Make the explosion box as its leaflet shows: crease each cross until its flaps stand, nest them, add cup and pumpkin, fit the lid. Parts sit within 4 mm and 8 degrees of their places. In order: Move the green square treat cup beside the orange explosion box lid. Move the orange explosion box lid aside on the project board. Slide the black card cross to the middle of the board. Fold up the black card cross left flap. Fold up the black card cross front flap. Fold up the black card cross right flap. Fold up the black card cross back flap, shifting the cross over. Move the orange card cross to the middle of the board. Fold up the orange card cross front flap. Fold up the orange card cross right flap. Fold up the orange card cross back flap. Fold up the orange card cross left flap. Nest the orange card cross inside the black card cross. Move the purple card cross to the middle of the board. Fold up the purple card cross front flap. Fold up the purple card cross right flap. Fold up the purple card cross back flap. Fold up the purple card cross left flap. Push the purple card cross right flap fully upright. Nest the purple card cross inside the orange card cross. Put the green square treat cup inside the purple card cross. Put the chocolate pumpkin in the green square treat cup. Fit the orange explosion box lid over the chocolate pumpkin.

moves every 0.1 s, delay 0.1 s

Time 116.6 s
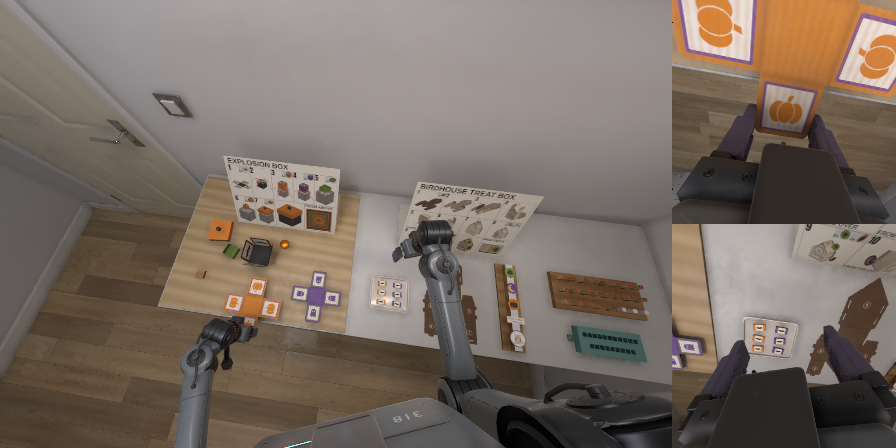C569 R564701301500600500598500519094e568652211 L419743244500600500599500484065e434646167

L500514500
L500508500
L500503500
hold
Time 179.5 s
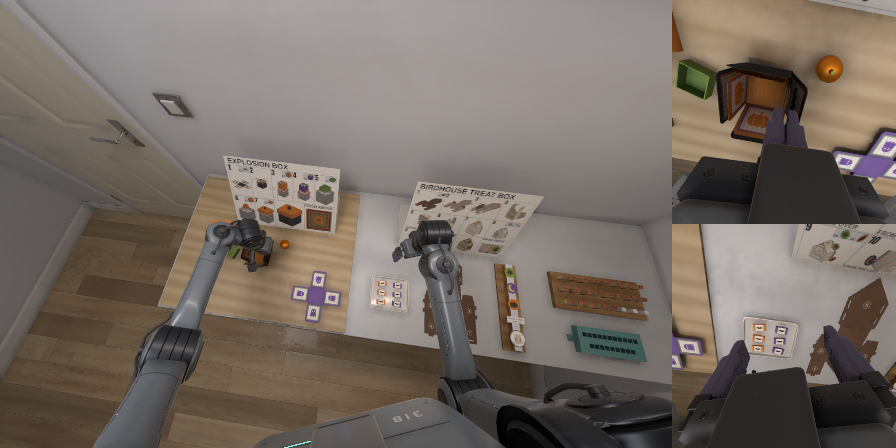C569 R564701301500600500598500519094e568652211 L434724313493600502598507483006e420637237

L510496487500500499540e498505490
L517498478500500499540
L523499471500500499540
L529500464499499499540
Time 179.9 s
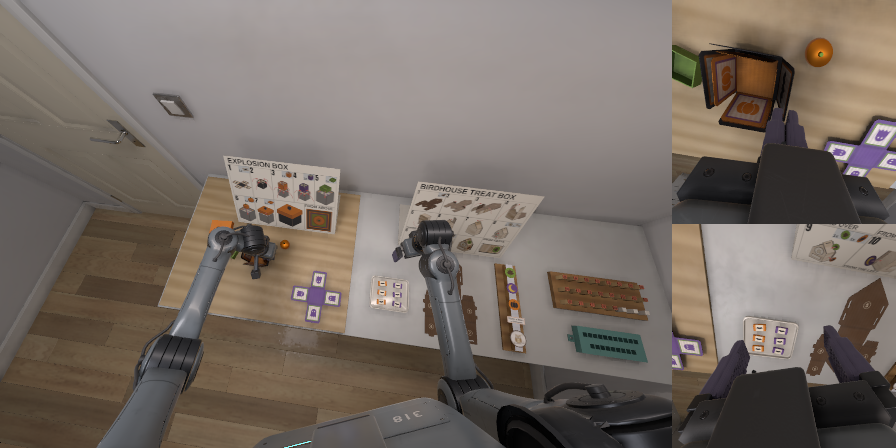C569 R563701302500600500598500519094e568652211 L439723306494600502598506483010e419640233

L531501462499499499540
L531501461500500499540
L530500460500500498529
L531500461
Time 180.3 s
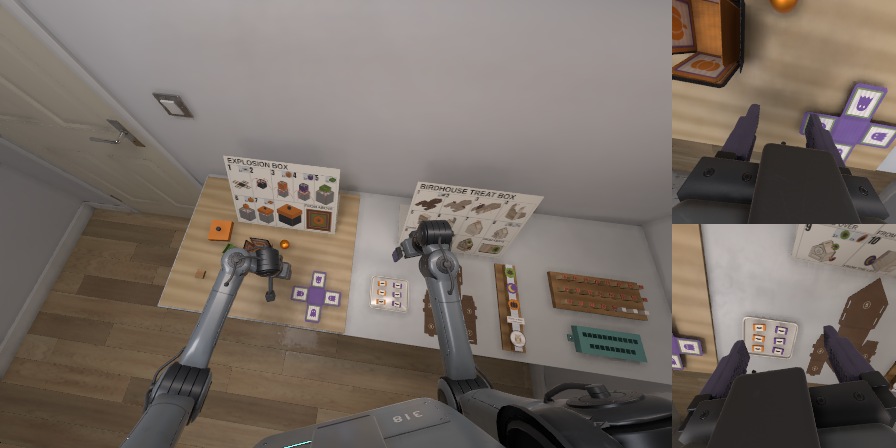C569 R564701301500600500598500519094e568652211 L452723288496600502598505483066e423646219

L531501462499500499500
L531501461499500499500
L531500460499500498500
L531500461
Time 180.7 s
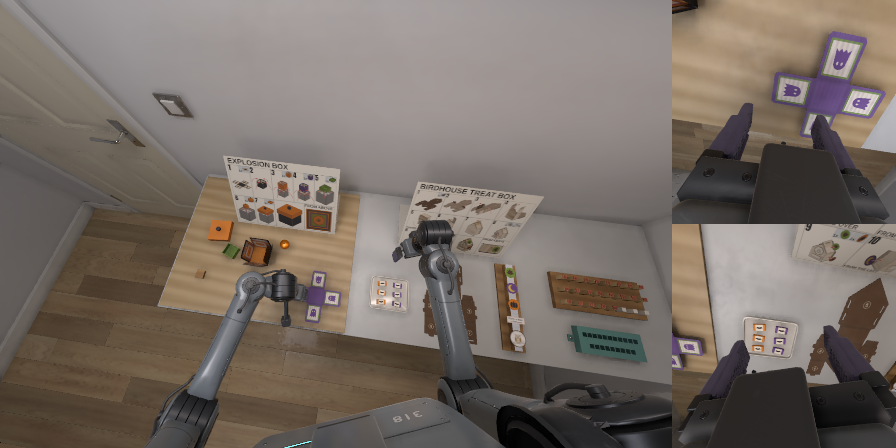C569 R564701301500600500598500519094e568652211 L468723269498600501599502484075e428650202

L531502463500499499500
L525511469500499499500
L518519477
L508522488500500499500
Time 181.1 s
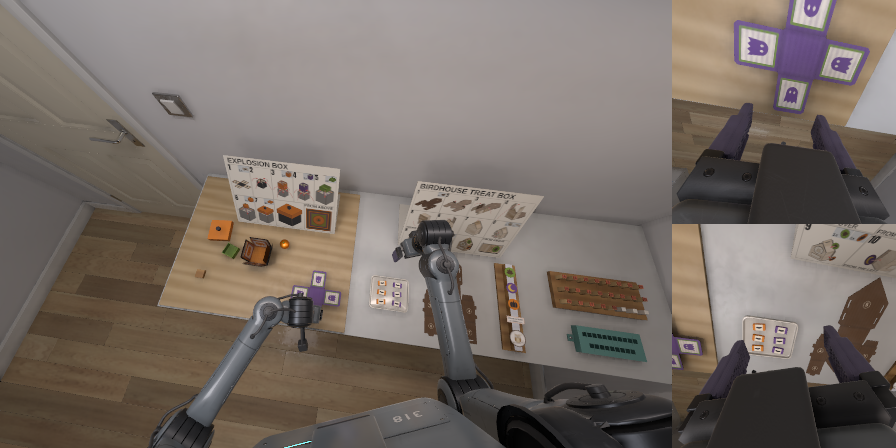C569 R564701301500600500598500519094e568652211 L478726256499600500599501485075e425650196

L502520496
L499512501
L500504501
hold
